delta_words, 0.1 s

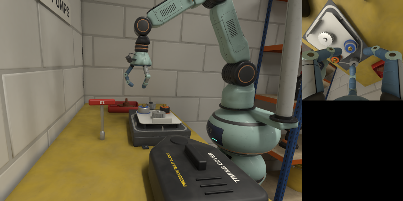R -47 96 774, -1 100 0, -51 -1 86, 58, tips 0 -37 138, 32 19 138, -32 18 139. Base. Camera 1161, 1 21 98, 100 -5 0

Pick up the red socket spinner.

R left 24 up 4 near 21 ccw 27t500500499i500500500m500500500 B500500500
